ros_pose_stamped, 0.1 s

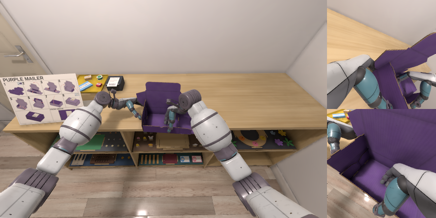R 590 -25 39, -44 28 -85, 90 14 -42, 71, tips 22 11 153, 30 104 155, 6 100 150. L 665 125 78, -41 -80 -43, -90 28 34, 118, tips 22 7 152, 31 -129 154, 5 -133 154. Base. Head 0 48. Camera 125 1 709, 67 0 -74, 0 -100 0
right_pose: {position: {x: 0.5898, y: -0.0254, z: 0.0392}, orientation: {x: -0.653, y: -0.707, z: 0.048, w: 0.266}}
right_gripper: {position: 0.0708}
right_thumb: {thumb_x: 0.0216, thumb_y: 0.0108, thumb_z: 0.1535}
right_index: {index_x: 0.0298, index_y: 0.1037, index_z: 0.1548}
right_middle: {middle_x: 0.0058, middle_y: 0.1003, middle_z: 0.1501}
left_pose: {position: {x: 0.6649, y: 0.1247, z: 0.0777}, orientation: {x: 0.573, y: -0.624, z: 0.184, w: 0.499}}
left_gripper: {position: 0.1176}
left_thumb: {thumb_x: 0.0221, thumb_y: 0.0068, thumb_z: 0.1519}
left_index: {index_x: 0.0310, index_y: -0.1291, index_z: 0.1538}
left_middle: {middle_x: 0.0053, middle_y: -0.1334, middle_z: 0.1536}
base: {forward: 0.0000, left: 0.0000, turn_left: 0.000}
head: {pan: 0.004, tilt: 0.843}

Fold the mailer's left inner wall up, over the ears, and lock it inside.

right_pose: {position: {x: 0.5852, y: -0.0275, z: 0.0137}, orientation: {x: -0.650, y: -0.695, z: 0.073, w: 0.297}}
right_gripper: {position: 0.0871}
right_thumb: {thumb_x: 0.0208, thumb_y: 0.0128, thumb_z: 0.1536}
right_index: {index_x: 0.0297, index_y: 0.1043, index_z: 0.1548}
right_middle: {middle_x: 0.0008, middle_y: 0.1348, middle_z: 0.1526}
left_pose: {position: {x: 0.6670, y: 0.1236, z: 0.0742}, orientation: {x: 0.573, y: -0.622, z: 0.182, w: 0.501}}
left_gripper: {position: 0.1024}
left_thumb: {thumb_x: 0.0221, thumb_y: 0.0064, thumb_z: 0.1518}
left_index: {index_x: 0.0300, index_y: -0.1271, index_z: 0.1548}
left_middle: {middle_x: 0.0063, middle_y: -0.1242, middle_z: 0.1546}
base: {forward: -0.0001, left: 0.0000, turn_left: 0.000}
